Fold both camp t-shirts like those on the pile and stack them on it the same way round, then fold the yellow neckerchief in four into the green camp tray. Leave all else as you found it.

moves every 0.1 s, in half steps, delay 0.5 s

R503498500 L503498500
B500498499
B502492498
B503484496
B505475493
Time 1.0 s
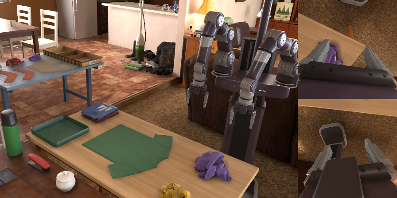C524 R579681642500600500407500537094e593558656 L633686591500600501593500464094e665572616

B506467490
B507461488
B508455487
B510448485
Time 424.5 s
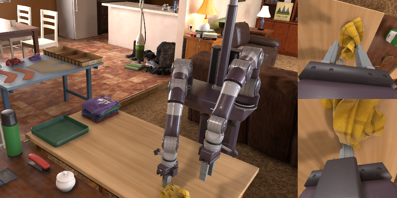C524 R530728513499600498430498428000e541626565 L568694489492599489440487421047e602593541

R499490498502496499519
R499490498
R499492498
hold
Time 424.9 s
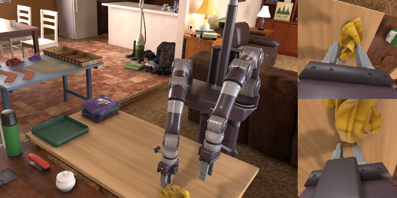C524 R530725513498600499431498427044e541623565 L568693489492599489440487421047e602592541

hold
R494506499
R490514497499502498496
R488518497497504500500
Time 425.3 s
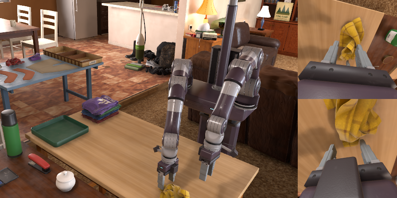C524 R530723512499600500433499426068e541622565 L568693489492599489440487421047e602592541

R489518499
R494510499498502501500
hold
hold
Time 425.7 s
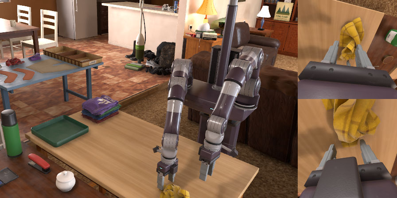C524 R529724512499600500432500426068e540623565 L568693489492599489440487421047e602592541

hold
hold
hold
R500500503
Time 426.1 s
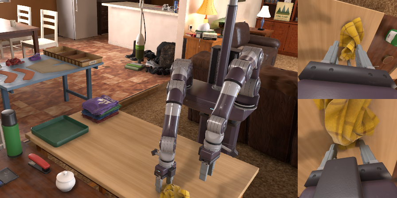C524 R527728511499600499431499428064e539628565 L568693489492599489440487421047e602592541

R500502503
R500502503
R500502503
R500502503
R500502503
R500502503
R501502502
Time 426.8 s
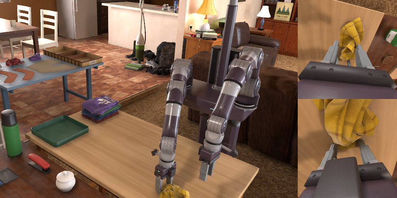C524 R527728511499600499431498428064e539628565 L568693489492599489440487421047e602592541

R500498503
hold
hold
hold
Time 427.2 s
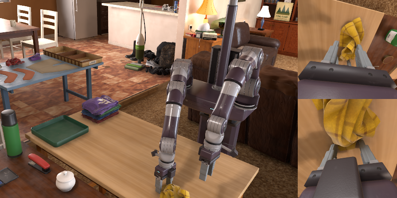C524 R527729511499600499431498428064e539629565 L568693489492599489440487421047e602592541

hold
hold
R501498502500500500493
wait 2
R500498503500500500492
hold
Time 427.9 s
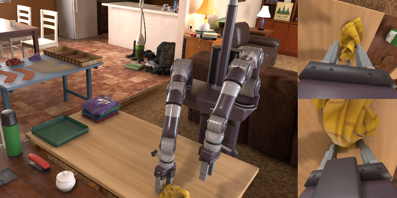C524 R527729511499600499431499428064e539629565 L568693489492599489440487421047e602592541

hold
R500498503500500500490
R500498503500500500490
hold
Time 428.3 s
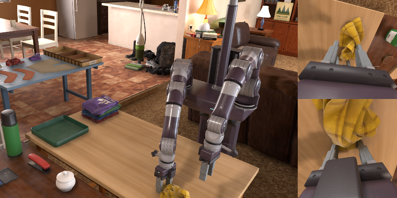C524 R527729511499600499431499428057e539629565 L568693489492599489440487421047e602592541

hold
R501498502497500500493
hold
R500498503500500500500
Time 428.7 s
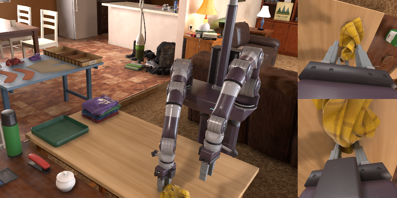C524 R527729511499600499431499428039e539629565 L568693489492599489440487421047e602592541

hold
hold
R500498503500500500494
hold
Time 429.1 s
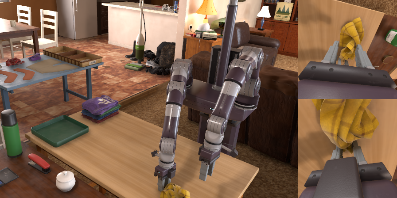C524 R527729511499600498431498428032e539629565 L568693489492599489440487421047e602592541

hold
R501498502500500500490
R501498502500500500490
R500498503
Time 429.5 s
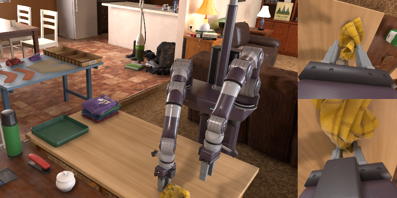C524 R527729511499600499431499428026e539629565 L568693489492599489440487421047e602592541

hold
R500498503500500500493
hold
hold
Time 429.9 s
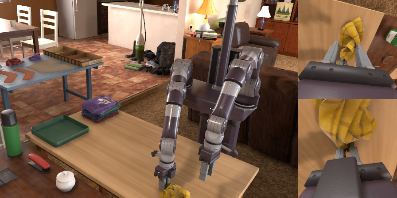C524 R527729511499600499431499428016e539629565 L568693489492599489440487421047e602592541

R500498503500500500495
hold
hold
hold
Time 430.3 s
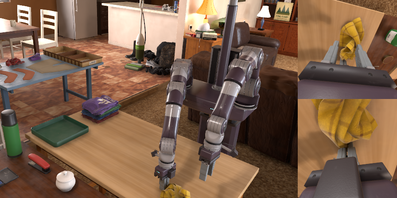C524 R527729511499600499431499428009e539629565 L568693489492599489440487421047e602592541

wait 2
R501484504
R501472504499498498500
R499464506
R499464508502498499500
R499462508502496499500
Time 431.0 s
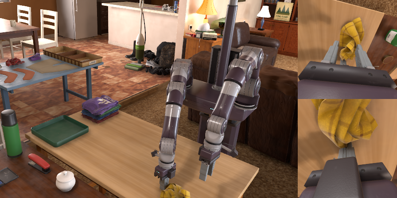C524 R527729511499600499431499428004e539629565 L568693489492599489440487421047e602592541

R499460511
R497460515500494500500
R493458521500494500500
R490456526502494499500
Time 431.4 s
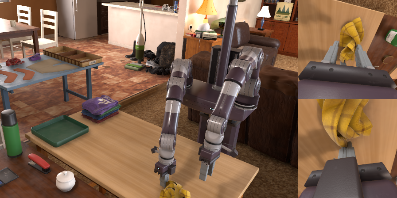C524 R527724511500600499432499427004e539624565 L568693489492599489440487421047e602592541

R487456533503494500500
R484454535501492502500
R482452539500494500500
R482450545502494499500
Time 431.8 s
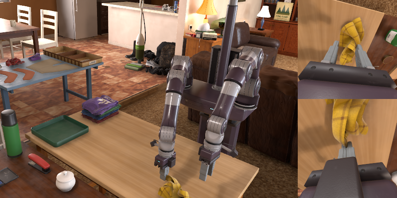C524 R526715514500600499435499424004e539615566 L568693489492599489440487421047e602593541

R480452543502494499500
R488470530503496500500
hold
R500498503
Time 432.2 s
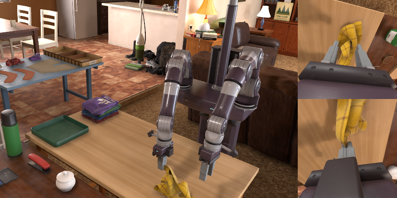C524 R523705521500600498438499421004e536600571 L568693489492599489440487421047e602593541

hold
hold
hold
hold
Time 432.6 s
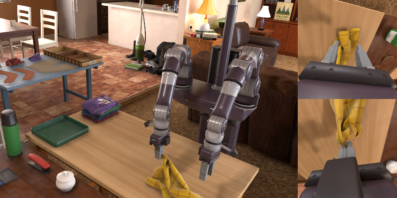C524 R520698527500600499441500419004e535593575 L568693489492599489440487421047e602593541

hold
hold
hold
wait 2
R502470499492500503500
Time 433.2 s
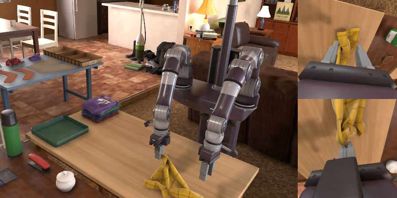C524 R520698527500600500441500419004e535593575 L568693489492599489440487421047e602592541

R504440495486500508500
R505428496487498510500
R505430496487498510500
R501432494487500510500
R499432496487500510500
R499430496486500511500
R498430494486500511500
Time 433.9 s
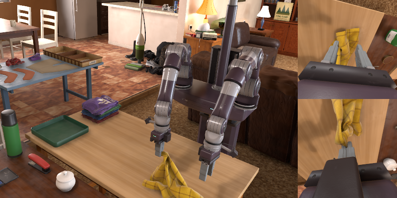C524 R520692526497600494441494420004e537587578 L568694489492599489440487421047e602592541

R495430491486500511500
R494430489484500512500
R491430489484500512500
R489430486484500512500
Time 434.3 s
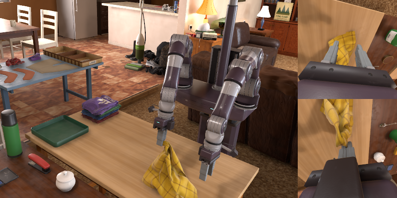C524 R521677525489598484442481421004e540576585 L568693489492599489440487421047e602593541

R488432484484500512500
R489432483483500513500
R487432483483500513500
R485432481480500513500
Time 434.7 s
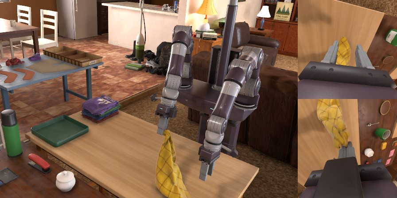C524 R520662523481594473444467424004e544567593 L568693489492599489440487421047e602593541

R482434476480500513500
R479434473481500515500
R477434470481500515500
R478440472481500515500
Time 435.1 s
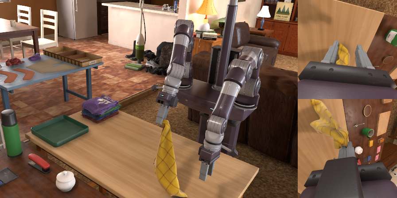C524 R517645519471587460449450430004e546561602 L568693489492599489440487421047e602593541

R487462483487500510500
hold
hold
hold
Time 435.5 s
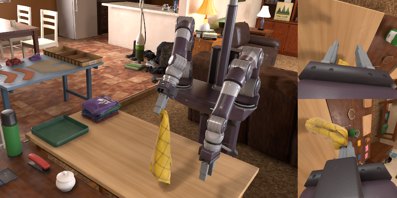C524 R513632514464578449454438437004e547559605 L568693489492599489440487421047e602593541

hold
hold
hold
hold
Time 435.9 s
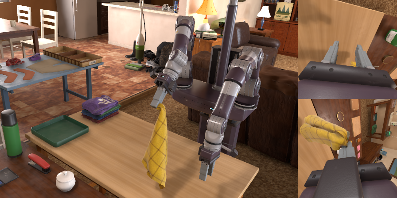C524 R510624510459571443458429443004e547559606 L568693489492599489440487421047e602593541

hold
hold
hold
hold
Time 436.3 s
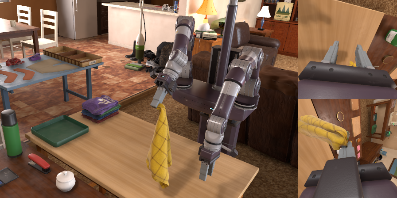C524 R510624510459571443458429443004e547559606 L568693489492599489440487421047e602593541

hold
hold
hold
hold
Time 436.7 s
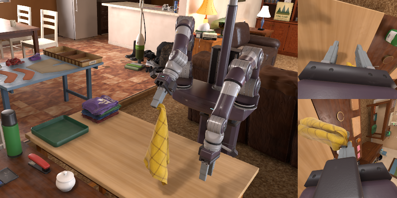C524 R510624510459571443458429443004e547559606 L568693489492599489440487421047e602593541

hold
hold
hold
hold
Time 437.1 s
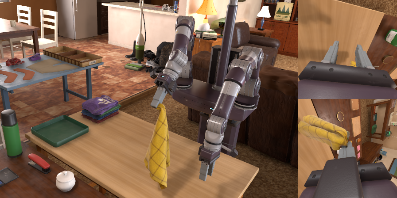C524 R510624510459571443458429443004e547559606 L568693489492599489440487421047e602593541

hold
hold
hold
hold
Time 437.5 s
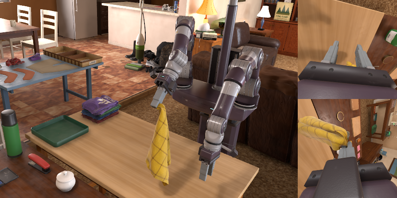C524 R510624510459571443458429443004e547559606 L568693489492599489440487421047e602593541

hold
hold
hold
hold
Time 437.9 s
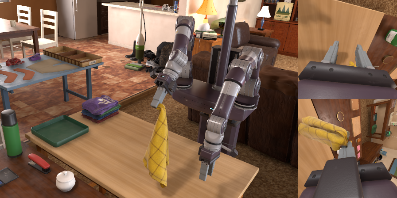C524 R510624510459571443458429443004e547559606 L568693489492599489440487421047e602593541

hold
hold
hold
hold
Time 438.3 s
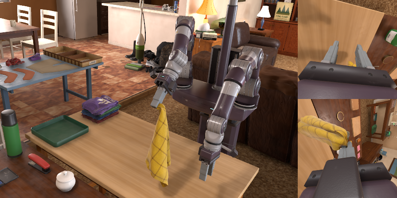C524 R510624510459571443458429443004e547559606 L568693489492599489440487421047e602593541

hold
hold
hold
hold
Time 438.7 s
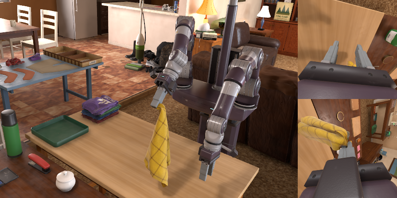C524 R510624510459571443458429443004e547559606 L568693489492599489440487421047e602593541

hold
hold
hold
hold
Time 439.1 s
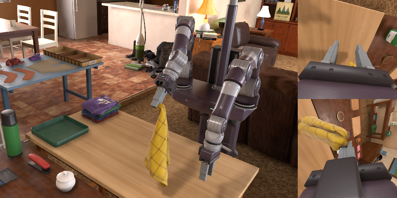C524 R510624510459571443458429443004e547559606 L568693489492599489440487421047e602593541

hold
hold
hold
hold
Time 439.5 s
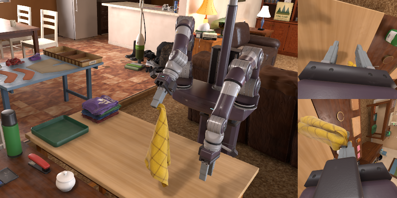C524 R510624510459571443458429443004e547559606 L568693489492599489440487421047e602593541

hold
hold
hold
hold
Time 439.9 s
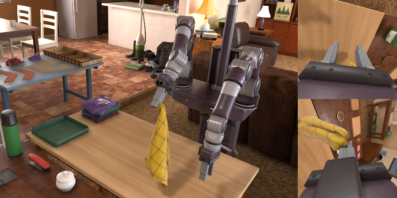C524 R510624510459571443458429443004e547559606 L568693489492599489440487421047e602593541

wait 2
B499498500
B497491500
B493481500
B489470501
R494498512 B486460501
B483452501
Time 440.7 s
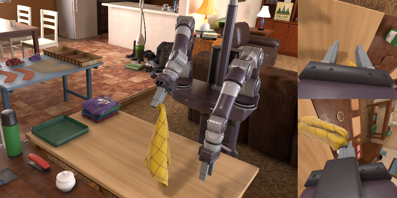C524 R510624510459571443458429443004e547559606 L568694489492599489440487421047e602593541

B480446501
B479442502
B478440502
B478439501
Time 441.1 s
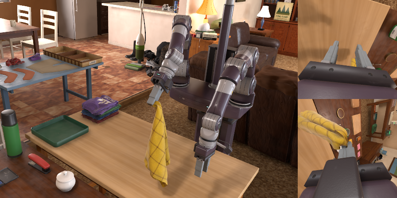C524 R505624518459571443459429443004e543559613 L563694497492599490441487421047e597592548

B478440501
B480444501
B482450501
B484458501
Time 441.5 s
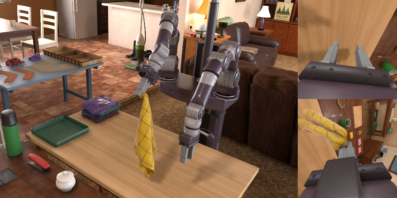C524 R491625539459571442459429443004e529559633 L549693519492599489441487421047e584592568

B487466501
B492476500
B496486500
hold
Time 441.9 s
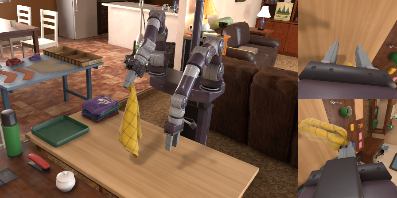C524 R476624562459571442459429443004e514559656 L534693542492599489441486420047e569593591

hold
hold
hold
hold
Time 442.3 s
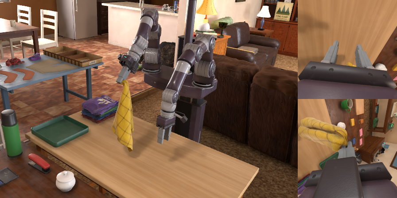C524 R468624574459571442459429443004e505559669 L526693554492599489441486420047e560593605

hold
hold
hold
hold
